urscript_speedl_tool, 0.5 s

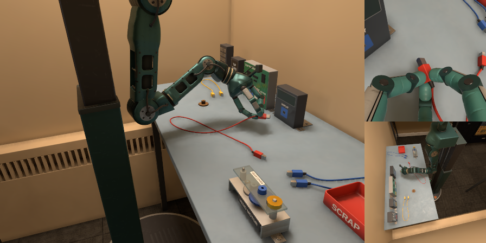R 238 395 834, 48 69 -54, -83 16 -54, 7, tips 0 -8 151, 13 7 153, -12 7 153. Base. Camera 461, -3 44 90, 100 6 0

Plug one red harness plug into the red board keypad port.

speedl(in_tool([-0.134, -0.094, -0.107, 0.21, 0.64, -0.75]), a=5)
rq_move(255)
set_thumb([0.000, -0.003, 0.001])
set_index([0.006, 0.004, 0.004])
set_middle([-0.004, 0.004, 0.002])
set_base([0.000, 0.000, 0.000])
